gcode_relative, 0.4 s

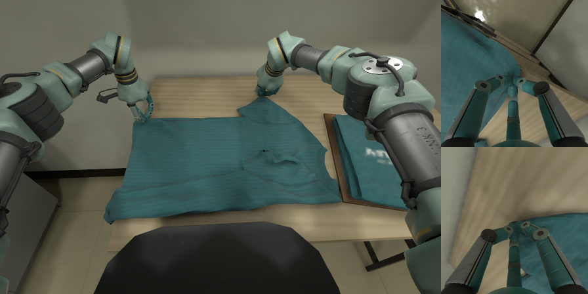R 771 -202 51, 46 0 -89, -89 0 -46, 0, tips 0 -3 147, 7 3 148, -7 3 148. L 671 237 37, 4 0 -100, 50 86 2, 2, tips 0 5 147, 8 -7 146, -7 -8 147. Base. Head -3 50. Camera 105 -4 537, 64 -3 -77, -5 -100 0

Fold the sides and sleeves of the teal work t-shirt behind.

T1 G91 G1 X-4.3 Y0.4 Z9.1 A0.0 B0.0 C0.0 S56.8
T2 G91 G1 X-2.6 Y0.4 Z4.7 A0.0 B0.0 C0.0 S46.3
